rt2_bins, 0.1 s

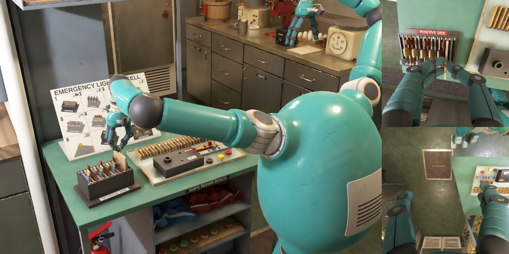R 328 -271 457, 0 0 -100, 0 100 0, 126, tips 0 -75 146, 12 74 147, -12 74 147. L 443 488 166, 11 6 -99, 5 -100 -6, 0, tips 0 9 145, 12 -8 147, -12 -8 147. Base. Camera -717 938 843, 75 -49 -45, -55 -83 -1

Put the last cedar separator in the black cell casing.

0 128 128 128 128 128 128 0 128 128 128 128 128 128 128 128 128 130 128 123 128 134 128 255 128 128 128 128 128 128 128 128 128 128 128 128
